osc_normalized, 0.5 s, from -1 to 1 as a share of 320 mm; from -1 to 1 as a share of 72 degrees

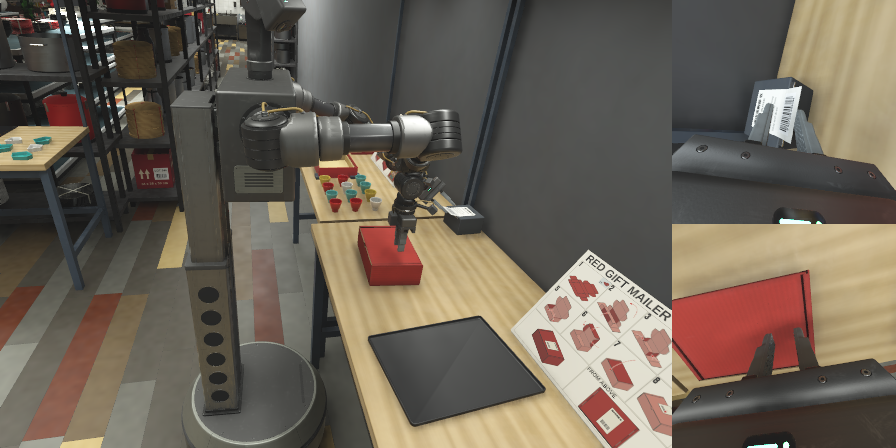R 473 -54 128, 1 0 -100, 0 -100 0, 28. L 777 269 97, 71 -43 -56, -64 -7 -76, 30. Base. Camera 76 -1100 787, 15 86 -48, 99 -14 6

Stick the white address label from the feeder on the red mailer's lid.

[0.000, 0.000, 0.000, 0.000, 0.000, 0.000, 0.49, -0.002, 0.001, -0.002, 0.000, 0.000, 0.000, 1.00, 0.000, 0.000, 0.000]
